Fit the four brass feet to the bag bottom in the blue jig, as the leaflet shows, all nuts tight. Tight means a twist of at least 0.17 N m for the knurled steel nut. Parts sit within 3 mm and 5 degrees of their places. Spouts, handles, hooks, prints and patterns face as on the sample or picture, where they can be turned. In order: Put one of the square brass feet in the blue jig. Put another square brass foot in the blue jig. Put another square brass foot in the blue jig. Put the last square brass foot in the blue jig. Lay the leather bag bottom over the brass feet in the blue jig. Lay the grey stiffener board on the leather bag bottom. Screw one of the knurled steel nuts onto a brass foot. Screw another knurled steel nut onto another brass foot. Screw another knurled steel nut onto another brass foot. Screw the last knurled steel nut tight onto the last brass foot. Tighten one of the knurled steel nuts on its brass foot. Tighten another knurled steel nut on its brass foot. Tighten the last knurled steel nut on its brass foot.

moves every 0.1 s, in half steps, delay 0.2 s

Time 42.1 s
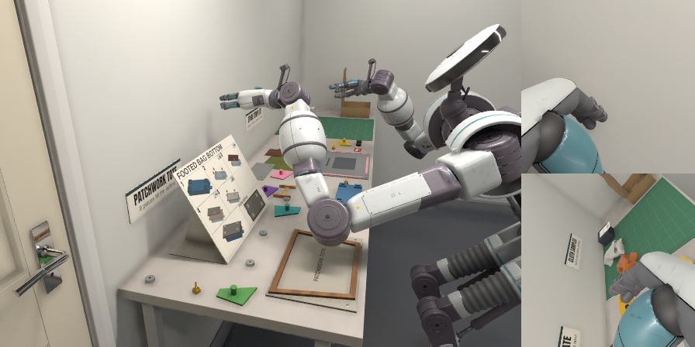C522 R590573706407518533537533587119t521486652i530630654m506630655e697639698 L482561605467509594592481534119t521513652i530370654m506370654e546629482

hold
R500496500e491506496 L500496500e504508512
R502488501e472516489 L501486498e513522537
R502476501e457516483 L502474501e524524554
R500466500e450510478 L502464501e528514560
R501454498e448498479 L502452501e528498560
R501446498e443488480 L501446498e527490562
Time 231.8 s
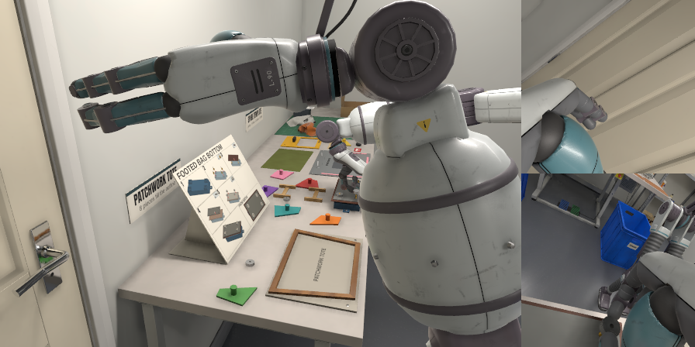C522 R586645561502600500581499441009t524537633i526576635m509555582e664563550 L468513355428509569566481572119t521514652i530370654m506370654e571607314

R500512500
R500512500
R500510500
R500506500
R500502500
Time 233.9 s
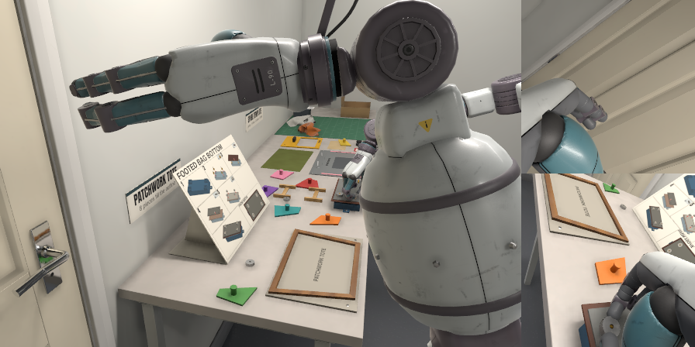C522 R586649562502600500415502448008t523537633i527575635m509556579e705554556 L469513354428509569566481572119t521514652i530370654m506370654e571607314

R502502501501554503500
R502502501501550503500
R502502501501548503500
R502502501499546502500
R503502499499546502500
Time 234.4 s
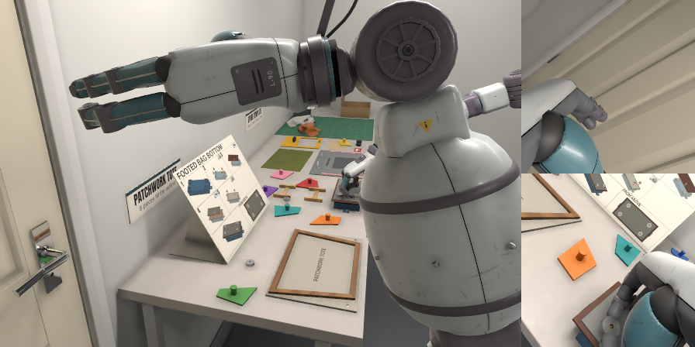C522 R586649563502600500400502496008t524537633i527575635m509556579e714548555 L468513354428509569566481572119t521514652i530370654m506370654e571607314

R502502501500550500500
R502502501500552500500
R502502501502552501500
R502502501502552501500
R502502501502564501500
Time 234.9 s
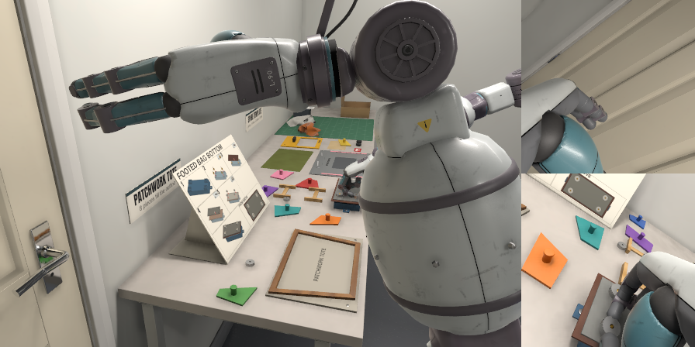C522 R587649563501600499408501539008t523537633i527575635m509556579e716547555 L468513354428509569566481572119t521514652i530370654m506370654e571607314

R503502499500580500500e464520503
R501502498501594498500
R501500498501606498500
R501502496501612498500
R501502496501616496500e398558492
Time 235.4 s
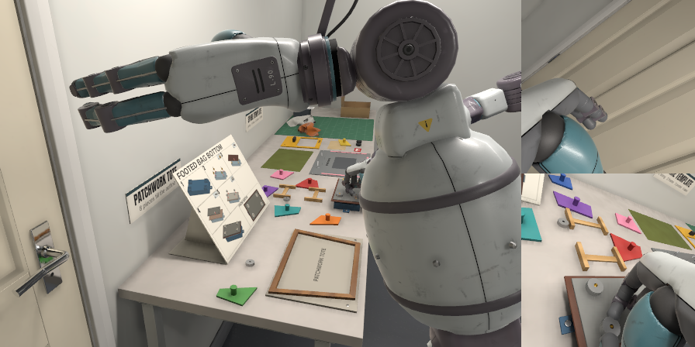C522 R587649563500600499453500588008t523537633i527575635m509556579e709551555 L469513354428509569566481572119t521514652i530370654m506370654e571607314

R500502496501616496500
R498502493501616496500
R500502494500612496500e401552478
R498502495498604495500
R497502497498594495500e424528479
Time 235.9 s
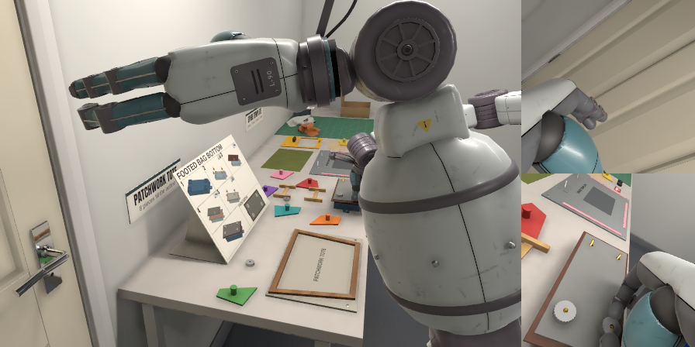C522 R587648562498600501552500586008t523537633i527575635m509556579e686566553 L468513354428510569566481572119t521514652i530370654m506370654e571607314

R498502495500564496500
R499500497499528497500
Re494498500
hold
hold
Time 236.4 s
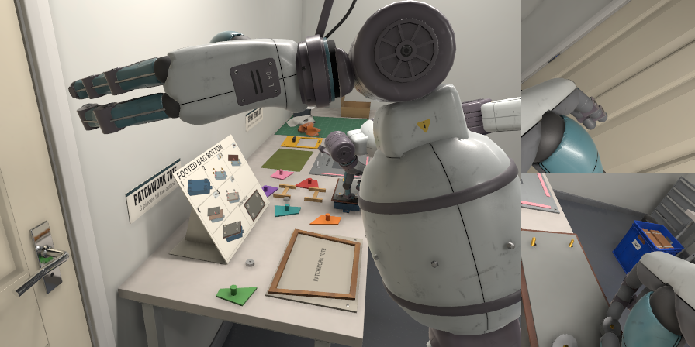C522 R587648562500600502590499545008t523537633i527575635m509556579e672572549 L468513354428510569566481572119t521514652i530370654m506370654e571607314

hold
R498500499t503507498
Rt502504499i501496498
R497502501t500501500i500499500
R497502501500496500500t499500500i500501500
